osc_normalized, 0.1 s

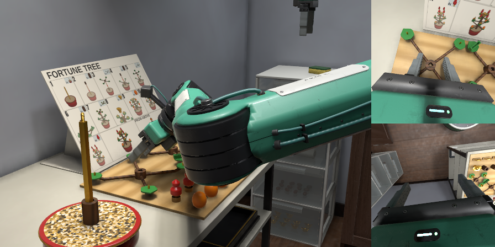R 410 -408 342, 0 0 -100, 0 100 0, 110. L 698 172 72, 70 -4 -72, -6 -100 -1, 46. Base. Camera 184 998 431, 41 -87 -28, -91 -42 -1

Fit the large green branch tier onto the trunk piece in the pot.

[0.000, 0.000, 0.000, 0.000, 0.000, 0.000, -1.00, -0.001, 0.000, -0.015, 0.000, 0.000, 0.000, 0.17, 0.000, 0.000, 0.000]
